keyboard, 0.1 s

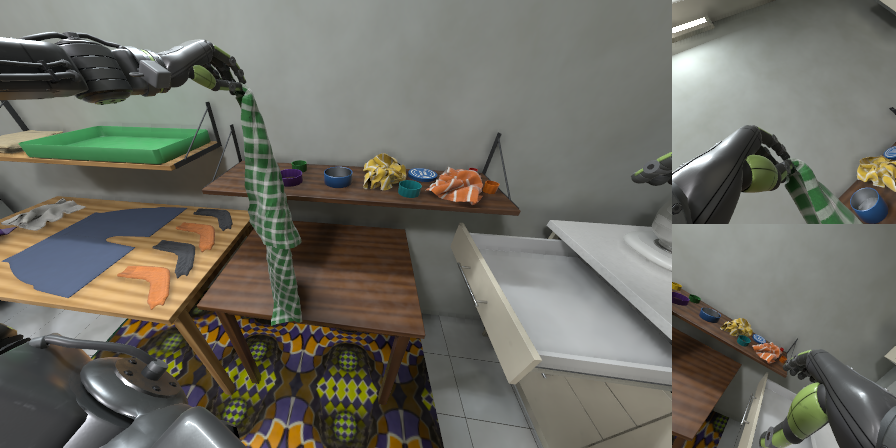R 349 121 193, -2 91 42, 19 -41 89, 90, tips 15 -6 124, 21 99 125, 4 99 125, -13 100 122, -28 98 106. L -216 39 560, 42 59 69, -30 81 -51, 0, tips 21 -55 120, 20 -69 125, 4 -43 122, -13 -54 121, -28 -56 109. Base. Head 30 35. Camera 1454, 0 57 82, 100 0 0

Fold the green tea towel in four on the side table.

L> r1 w1
